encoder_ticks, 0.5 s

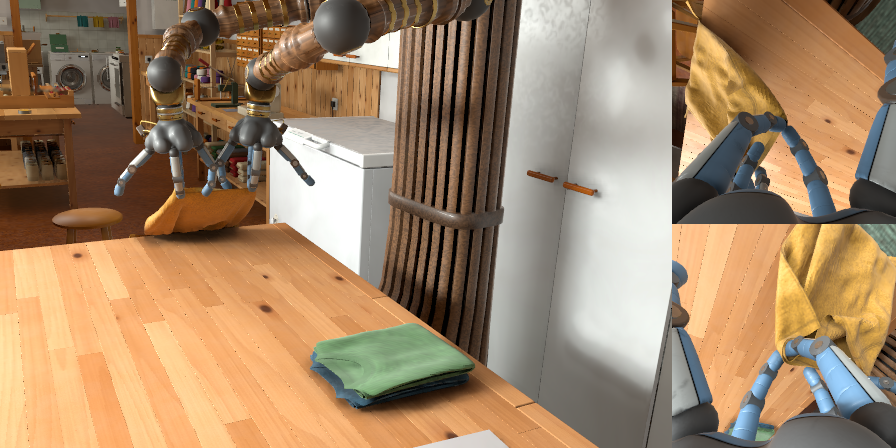R joints 25 79 -103 85 84 -79 -98, 694 -54 1036, -9 1 -100, -93 36 9, 182, tips 0 -142 158, 9 1 174, 0 60 179, -10 0 175. L joints 21 82 -112 117 67 -75 81, 510 -36 1037, 9 -1 -100, -93 35 -9, 191, tips 0 151 152, 9 -1 175, 0 -60 179, -9 0 174. Torso joints 543. Base. Camera 1242 1494 1440, -52 -80 -28, -84 54 3
2336,2942,881,3018,3003,1151,938,182,0,-142,158,9,1,174,0,60,179,-10,0,175,2289,2977,776,3377,2805,1195,2965,191,0,151,152,9,-1,175,0,-60,179,-9,0,174,543,0,0,2048

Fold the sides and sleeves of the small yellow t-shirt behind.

2250,2904,885,2934,2982,1171,946,182,0,-142,158,-3,0,167,0,60,179,2,0,168,2369,2965,718,3390,2758,1236,2926,191,0,151,152,-3,0,167,0,-60,179,3,0,167,544,0,0,2048
